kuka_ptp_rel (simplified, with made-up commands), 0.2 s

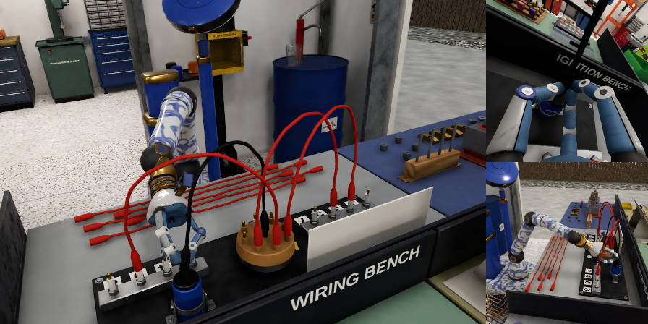R joints 3 21 -24 83 71 23 23, 732 -188 139, 92 -9 -38, -11 -99 -3, 6, tips 0 -13 144, 12 6 145, 3 6 139. Torso joints 267. Base. Camera 1258 -283 592, -82 36 -45, 42 91 -4

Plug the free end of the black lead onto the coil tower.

PTP_REL {A1 -0.53, A2 -0.73, A3 -0.80, A4 -0.12, A5 -1.53, A6 0.58, A7 1.61}
GRIP(23.9)
